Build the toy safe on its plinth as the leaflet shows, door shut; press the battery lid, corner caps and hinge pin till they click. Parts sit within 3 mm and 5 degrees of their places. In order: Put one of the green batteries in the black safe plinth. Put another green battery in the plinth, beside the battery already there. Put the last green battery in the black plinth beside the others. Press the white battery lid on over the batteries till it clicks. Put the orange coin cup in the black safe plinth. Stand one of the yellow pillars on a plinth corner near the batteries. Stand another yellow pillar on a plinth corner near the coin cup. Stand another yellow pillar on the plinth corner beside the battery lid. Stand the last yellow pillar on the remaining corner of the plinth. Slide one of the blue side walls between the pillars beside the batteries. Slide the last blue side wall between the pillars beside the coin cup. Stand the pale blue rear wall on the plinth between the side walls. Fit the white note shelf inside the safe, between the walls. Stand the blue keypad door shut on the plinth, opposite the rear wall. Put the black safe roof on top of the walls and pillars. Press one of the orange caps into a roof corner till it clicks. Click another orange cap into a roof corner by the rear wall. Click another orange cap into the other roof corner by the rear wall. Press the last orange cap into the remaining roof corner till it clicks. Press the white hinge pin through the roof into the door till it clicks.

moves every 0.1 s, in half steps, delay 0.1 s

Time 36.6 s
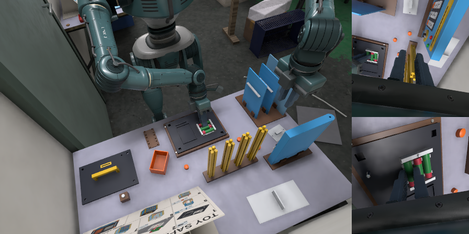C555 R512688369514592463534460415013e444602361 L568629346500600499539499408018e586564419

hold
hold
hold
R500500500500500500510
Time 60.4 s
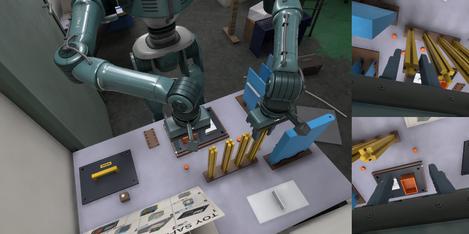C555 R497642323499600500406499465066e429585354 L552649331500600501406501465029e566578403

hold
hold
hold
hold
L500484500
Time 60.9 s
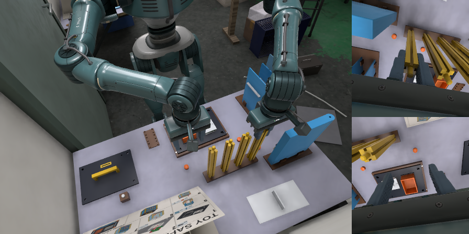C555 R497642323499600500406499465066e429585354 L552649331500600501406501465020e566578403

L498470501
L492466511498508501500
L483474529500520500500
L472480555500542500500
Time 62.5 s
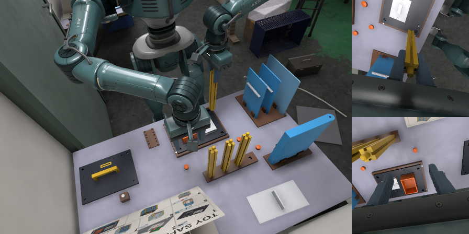C555 R497642323499600500406499465066e429585354 L520638386500600500459500591020e585563418

L490530516500512500500
L497520504
hold
L500500500
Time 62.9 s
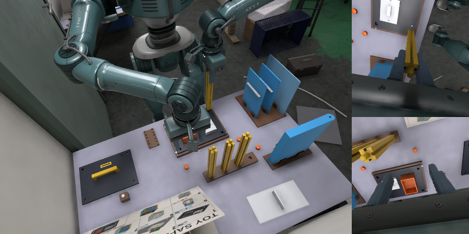C555 R497642323499600500406499465066e429585354 L518642388500600500464500593020e584566417

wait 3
L502502499500502500500
L502504499
L502508499
L500510500
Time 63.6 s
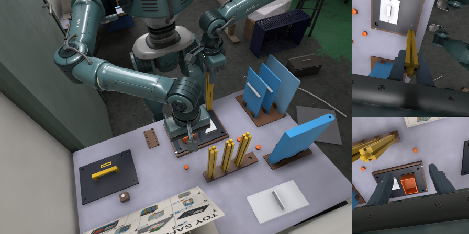C555 R497642323499600500406499465066e429585354 L518643388500600500465500594020e584566417

L500512500
L500514500
L500516500
L500514500
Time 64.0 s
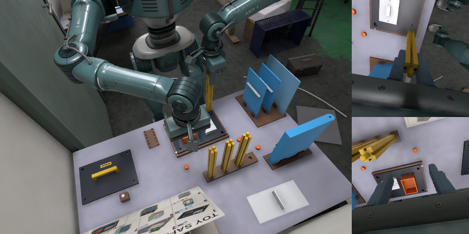C555 R497642323499600500406499465066e429585354 L518645388500600500465500594020e584568416

L500508500
hold
hold
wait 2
L500504500500500500512
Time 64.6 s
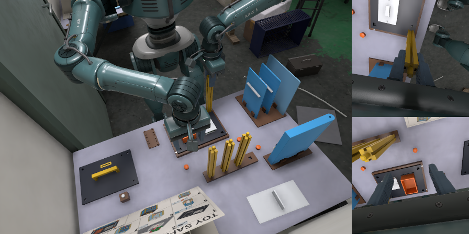C555 R497642323499600500406499465066e429585354 L518647388500600500465500594020e584568416

hold
hold
hold
R502494499 L500490500
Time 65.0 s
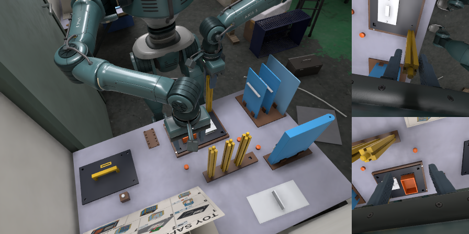C555 R497642323499600500406499465066e429585354 L518647388500600500465500594032e584569416

R504484498 L500476500
R511470495500500500468 L502458499
R522462491 L500442500
R541462484 L500436500e498460510
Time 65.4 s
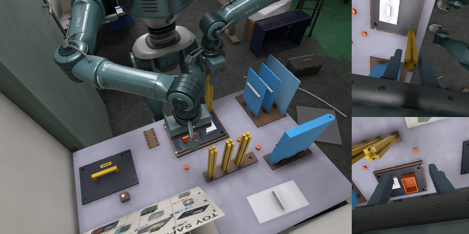C555 R498638322499600500406499465058e432582354 L519641388500600500465500594032e585565417

R562470475 L501442497500498500500
R563482475500498500500 L510456488500486500500
R554490477 L520474474500466500500
R537500484 L529484460500450500500
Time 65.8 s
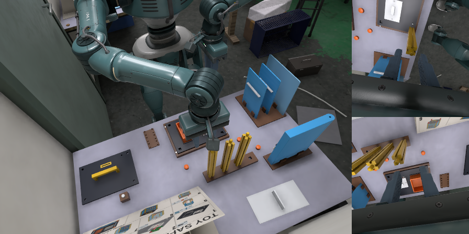C555 R510632317499600500407499464034e448579358 L520630386500600500458500591032e585559420

R520510490 L534488452500438500500
R506514495 L539488449500434500500
L539490449500432500500e499492503
R500502500 L539488449500432500500e496490500
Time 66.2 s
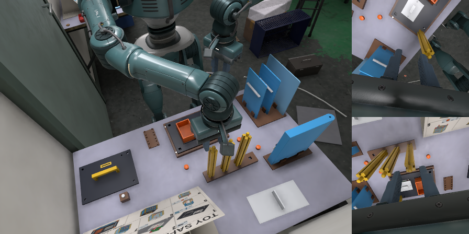C555 R514634315499600500407499464034e453580360 L527627376500600500423500564032e586558421

L538488447500434500500e494492496
L538488447500434500500e493494495
L539488449500432500500
L539488449500432500500
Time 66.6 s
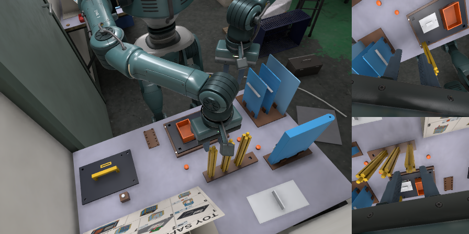C555 R514634315499600499407499464034e453580359 L535625365500600501402500519032e585557420

L539488449497434499500
L533490454497440499500
L526492462500452500500
L517494476500470500500e489494492
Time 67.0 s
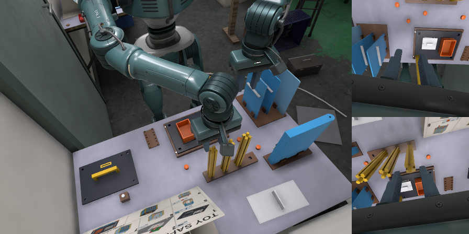C555 R514634315499600499407499464034e453580359 L543623355500600500404500474032e583558418

L508498489500486500500
hold
hold
L500500500
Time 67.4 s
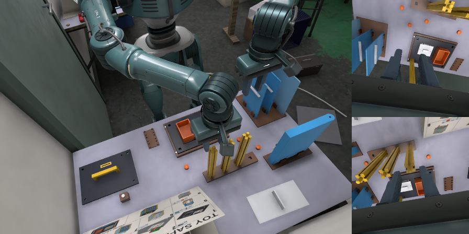C555 R514634315499600499407499464034e453580359 L545622353500600500407500464032e582557417

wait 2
R501510502
R501522502500498500500
R500536500
R500542500
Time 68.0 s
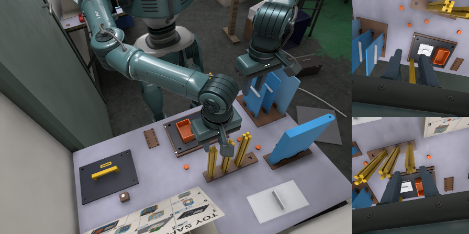C555 R514637316499600500407499463034e453582360 L545622353500600500407500464032e582557417

R500546500
R500546500
R500538500
R500528500
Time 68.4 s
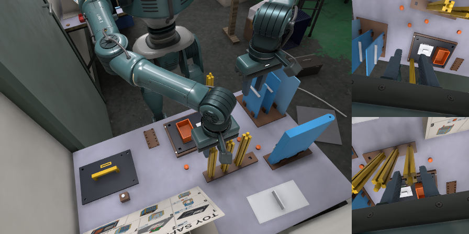C555 R514647316499600500407499463034e454586360 L545622353500600500407500464032e582557417

R502514499
hold
hold
hold
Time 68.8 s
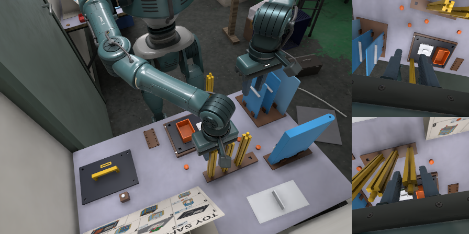C555 R514649316499600500407499463034e454587361 L545622353500600500407500464032e582557417

R500500500499500498466
hold
R500500500500500500500
hold
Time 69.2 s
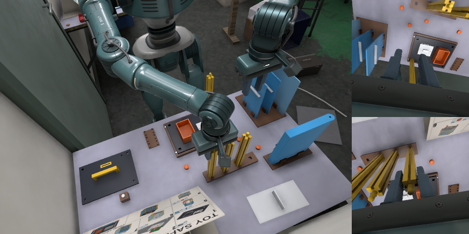C555 R514649316500600499407500463020e453587360 L545622353500600500407500464032e582557417

hold
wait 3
R500486500
R498470501
R496456502500498500500
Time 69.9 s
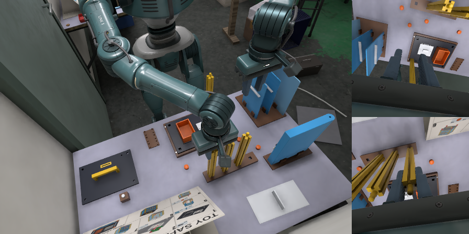C555 R514647316500600499407499463019e453586360 L545622353500600500407500464032e582557417

R490454507500494500500
R477468521500480500500
R461486538500464500500
R442496554500448500500
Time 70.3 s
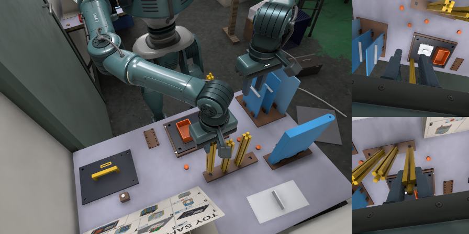C555 R511640319500600499411499454019e443583356 L545622353500600500407500464032e582557417

R428498566503438501500
R423500573503434501500
R423502573503432501500
R424502572501430502500
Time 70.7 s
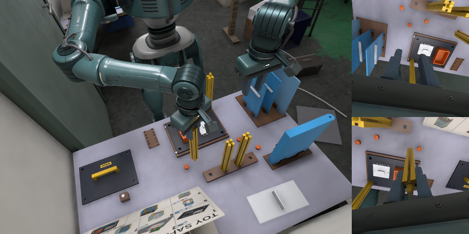C555 R496639332501600499439499420019e421584354 L545622353500600500407500464032e582557417

R425502574501430502500
R432502579503432501500
R442502585503432501500
R459500595501432502500
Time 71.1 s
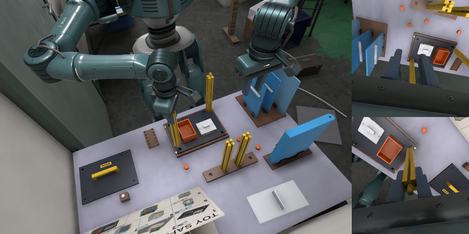C555 R481640348501600499485500401019e405584357 L545622353500600500407500464032e582557417

R471500598501434502500
R481502586503446501500
R490506568503458501500
R495514543502474499500
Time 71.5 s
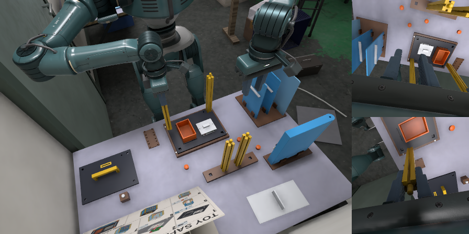C555 R475640367500600500527500404019e401584358 L545622353500600500407500464032e582557417

R497518521500486500500
R499514507e500502500
Re502498499
hold
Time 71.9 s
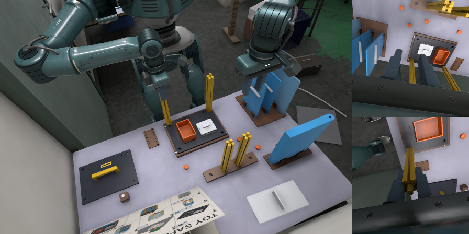C555 R475642371500600500536500407019e401585358 L545622353500600500407500464032e582557417

R500500500
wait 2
R500502500
R501504502
R501506502
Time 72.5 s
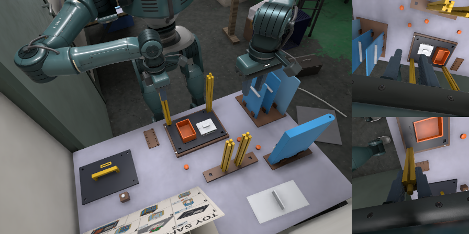C555 R475643371500600500536500407019e401585358 L545622353500600500407500464032e582557417

R500508500
R500512500
R500514500
R500516500
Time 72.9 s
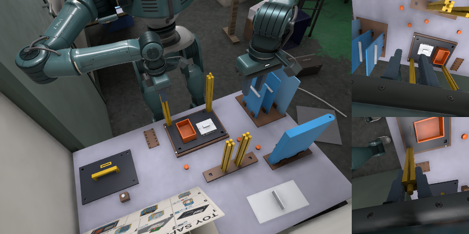C555 R475645371500600500536500407019e401587358 L545622353500600500407500464032e582557417

R500516500
hold
hold
hold
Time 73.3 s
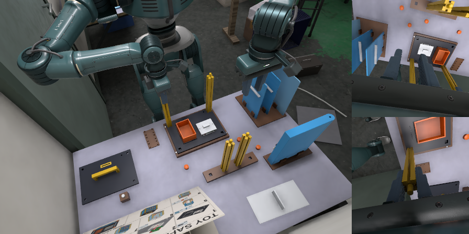C555 R475647371500600500536500407019e401588358 L545622353500600500407500464032e582557417

hold
hold
R500500500500500500512
hold
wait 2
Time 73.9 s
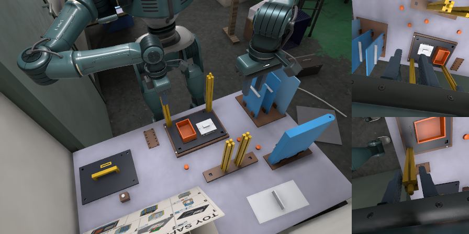C555 R475647371500600500536500407031e401588358 L545622353500600500407500464032e582557417

R500492500 L499502494500500500503
R500478500 L496506484
R500460500 L493512463
R500442500 L489520438
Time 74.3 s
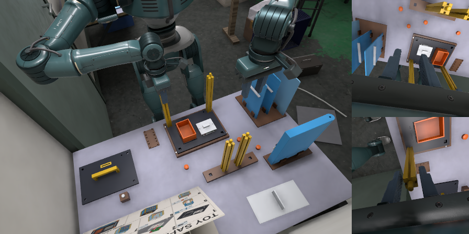C555 R475643372500600500536500407031e401586358 L544623349500600500407500464035e579558414

R501436497 L485526422
R500442496 L482528412
R501456484500508500500 L485528418
R504472464500518500500e497480499 L488528432497500499500
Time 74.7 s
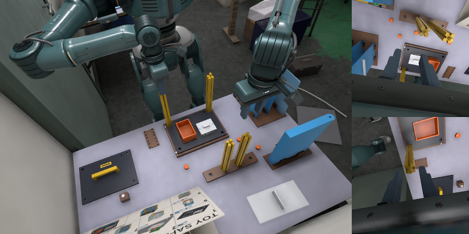C555 R475631370501600500534500406031e401580358 L541629332500600501407500464035e564566403

R507482438500528500500e502482499 L492526453
R510484414500540500500 L496524475
R511480398500546500500 L499518489
R513478393500548500500
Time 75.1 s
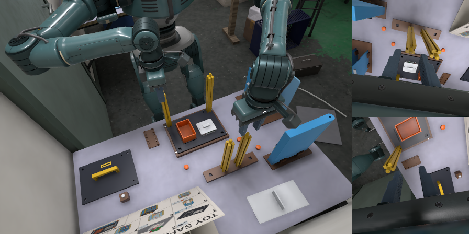C555 R477627353500600500508500400031e402577357 L540634326500600500407500464035e556571399

R514480394500546500500
R512482400500546500500
R509484417498538501500
R508488440498528501500
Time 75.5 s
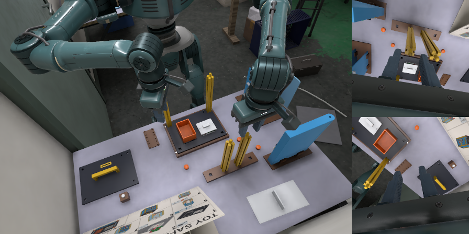C555 R479623333500600501477500403031e408575356 L540634326500600500407500464035e556571399

R505494466498516501500
R502498486
hold
hold
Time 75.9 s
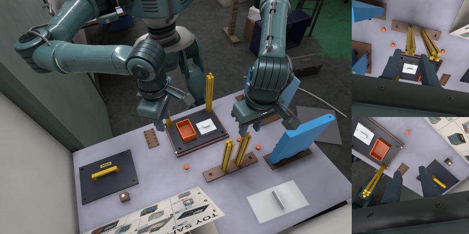C555 R480622328499600500470500405031e411575355 L540634326500600500407500464035e556571399

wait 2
L500512500
L500522500502500499500
L500534500
L500542500
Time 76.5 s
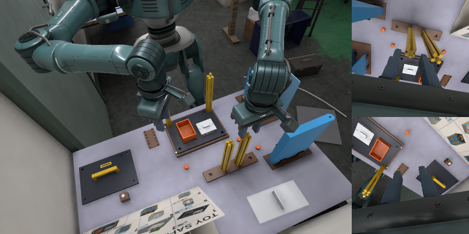C555 R480622328499600500470500405031e411575355 L540638326501600501407501464035e555574398

L500548500e492518497
L500546500e493518495
L500536500
L500528500
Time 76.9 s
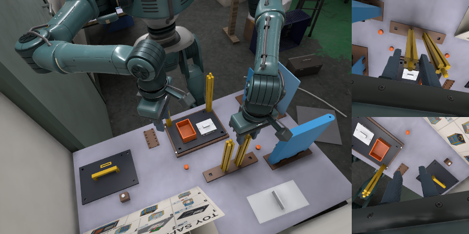C555 R480622328499600500470500405031e411575355 L539647326501600501407501465035e554578398

hold
L500504500
L500500500
L500500500500500500465
hold
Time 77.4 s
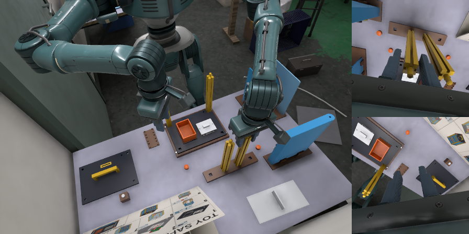C555 R480622328499600500470500405031e411575355 L540649326501600501407501465035e554579398

hold
hold
hold
hold
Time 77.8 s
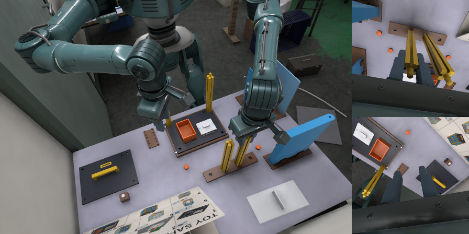C555 R480622328499600500470500405031e411575355 L540649326501600501406501465020e554579398

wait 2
L500484500
L501470502
L498466510
L494474523
L484482548
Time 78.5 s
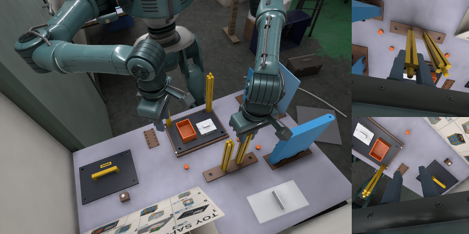C555 R480622328499600500470500405031e411575355 L539644327501600500406501465020e558575399

L477486574e571458534
L473488597e573452542
L468490606
L471492598
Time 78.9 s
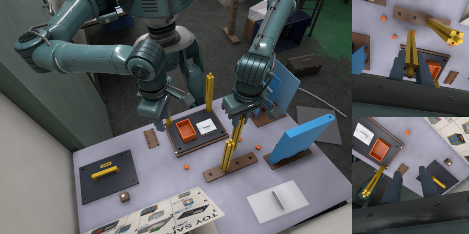C555 R480622328499600500470500405031e411575355 L534641343501600500406501465020e572566407

L476496582
L484506553
L491516527
L498514510
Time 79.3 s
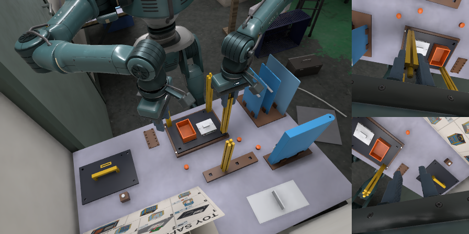C555 R480622328499600500470500405031e411575355 L530641358501600500407501465020e578564411

L499508503
hold
hold
hold
